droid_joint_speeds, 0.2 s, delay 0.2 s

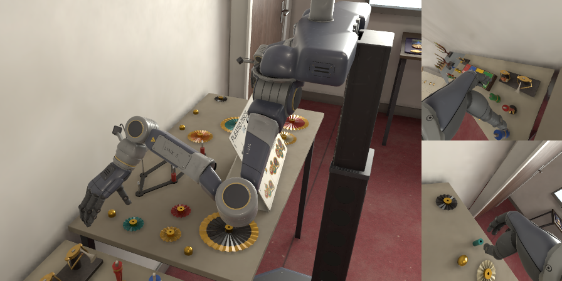R joints 80 76 -111 48 58 -40 59, 420 -716 901, -1 0 -100, 40 -92 0, 28, tips 15 25 124, 24 68 125, 7 68 125, -10 40 66, -21 39 59. L joints 84 58 -80 102 26 -89 64, 443 478 1021, 0 0 -100, -54 -84 0, 96, tips 15 12 123, 21 -106 124, 4 -106 125, -13 -107 122, -28 -104 102. Torso joints 683. Base. Camera -148 1169 1735, 34 -79 -50, -92 -39 0

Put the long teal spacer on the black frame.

[-0.10, -0.22, 0.01, -0.26, -0.10, 0.20, 0.00, 0.71, 0.000, 0.000, 0.000, 0.000, 0.000, 0.000, 0.000, 0.000, 0.000, 0.000, 0.000, 0.000, 0.000, 0.000, 0.000, 0.00, 0.00, 0.00, 0.00, 0.00, 0.00, 0.00, 0.00, 0.000, 0.000, 0.000, 0.000, 0.000, 0.000, 0.000, 0.000, 0.000, 0.000, 0.000, 0.000, 0.000, 0.000, 0.000, 0.000, 0.000, 0.000, 0.00]
